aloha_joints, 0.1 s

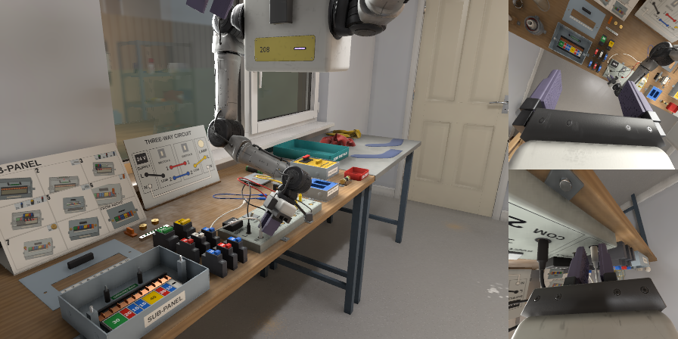R joints 12 0 -85 76 -18 -94 118, 250 46 857, 47 -32 -82, 55 83 -1, 19. L joints 104 35 -84 112 -76 71 4, 468 40 1447, 12 -43 -89, -96 -27 0, 94. Torso joints 768. Base. Camera 1057 553 1336, -79 -54 -29, -56 83 0
[1.811, 0.611, -1.472, 1.953, -1.327, 1.248, 0.073, 1.00, 0.211, 0.005, -1.488, 1.332, -0.313, -1.640, 2.063, 0.20, 0.768, 0.000, 0.000, 0.000]

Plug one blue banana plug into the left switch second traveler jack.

[1.811, 0.611, -1.472, 1.953, -1.326, 1.248, 0.073, 1.00, 0.216, 0.024, -1.493, 1.440, -0.280, -1.716, 2.045, 0.33, 0.768, 0.000, 0.000, 0.000]
